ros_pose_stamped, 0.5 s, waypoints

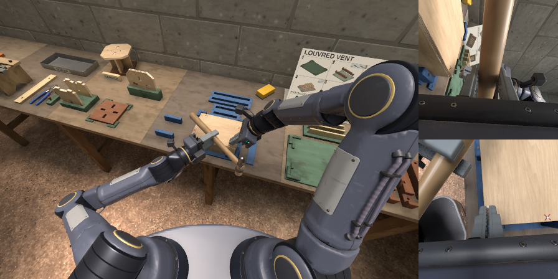R 478 -94 109, 16 51 -85, 95 -30 0, 2. L 468 -22 152, 62 -79 0, 4 3 100, 28. Base. Head 0 53. Camera 47 0 700, 60 0 -80, 0 -100 0
right_pose: {position: {x: 0.4780, y: -0.0941, z: 0.1087}, orientation: {x: -0.774, y: -0.570, z: -0.222, w: 0.164}}
right_gripper: {position: 0.0025}
left_pose: {position: {x: 0.4680, y: -0.0217, z: 0.1519}, orientation: {x: 0.664, y: 0.247, z: 0.214, w: 0.673}}
left_gripper: {position: 0.0278}
base: {forward: 0.0000, left: 0.0000, turn_left: 0.000}
head: {pan: -0.001, tilt: 0.930}

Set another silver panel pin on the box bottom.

right_pose: {position: {x: 0.4768, y: -0.0951, z: 0.1048}, orientation: {x: -0.772, y: -0.564, z: -0.239, w: 0.171}}
right_gripper: {position: 0.0045}
left_pose: {position: {x: 0.4682, y: -0.0210, z: 0.1521}, orientation: {x: 0.662, y: 0.252, z: 0.209, w: 0.675}}
left_gripper: {position: 0.0004}
